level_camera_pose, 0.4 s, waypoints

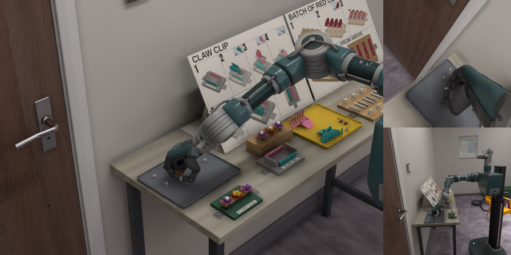R -49 1036 1379, -2 100 0, -88 -1 48, 0, tips 18 34 106, 19 55 108, 7 43 69, -10 41 61, -22 40 55. Camera 1056, -1 53 85, 100 2 0
R488759595498600500412499548000t500500500i500500500m500500500r500500500l500500500

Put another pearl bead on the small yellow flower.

R497751590498600500421499562000t501502498i500498499m500500501r500499501
